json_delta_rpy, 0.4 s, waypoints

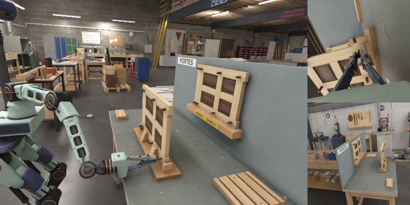R 685 -482 64, 100 1 0, 0 0 -100, 11. Base. Camera 463 -1147 564, 30 91 -30, 95 -30 4

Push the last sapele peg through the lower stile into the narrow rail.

{"arm": {"position": {"x": 9.0, "y": -0.3, "z": -0.8}, "rotation": {"roll": 0.0, "pitch": -0.1, "yaw": -0.1}, "grip": 0.00}, "base": {"forward": -0.1, "left": 0.0, "turn_left": 0.0}}
